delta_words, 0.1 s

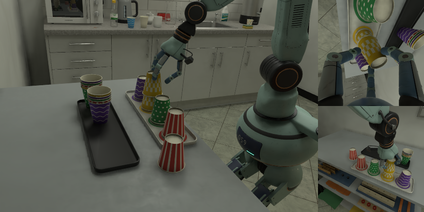R 22 316 891, -42 91 -3, -90 -42 -6, 54, tips 0 -35 147, 31 17 147, -30 18 146. Base. Camera 1306, 3 44 90, 100 -7 0

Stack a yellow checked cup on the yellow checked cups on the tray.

R right 1 down 30 tipaway 0 close 15i495499499m503499500 B500500500
